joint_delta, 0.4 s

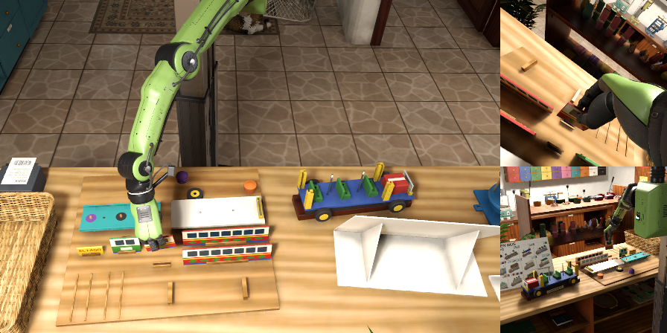R joints -64 65 28 34 133, -50 -772 144, 4 18 -98, 30 -94 -17, 1, tips 15 38 124, 24 53 125, 6 53 125, -10 43 56. Torso joints 896. Base. Camera 241 -1465 1172, -6 70 -72, 99 13 4

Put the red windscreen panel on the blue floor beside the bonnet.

R520563474611365499t501510497i499495498m499494497r500500500 B500500500
